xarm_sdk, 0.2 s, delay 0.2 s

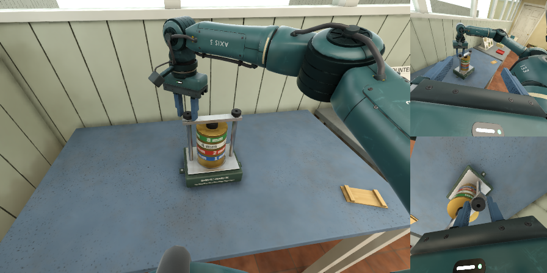R 564 -22 258, 0 -1 -100, 58 81 0, 38. L 239 271 491, 50 -85 -16, -86 -50 -3, 110. Base. Head -8 40. Camera 113 -12 547, 76 -11 -64, -14 -99 0
right.set_servo_cartesian([563.8, -22.2, 257.7, -179.9, 0.4, 144.5])
right.set_gripper_position(292)
left.set_servo_cartesian([238.7, 270.9, 491.1, -167.9, -80.6, -71.8])
left.set_gripper_position(850)
base.move(0.0, 0.0, 0.0)
head.move(-7.9, 40.1)

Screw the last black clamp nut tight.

right.set_servo_cartesian([563.9, -22.2, 257.4, -179.4, 0.2, 194.1])
left.set_servo_cartesian([238.8, 270.8, 491.1, -167.9, -80.6, -71.8])
base.move(0.1, -0.1, 0.0)
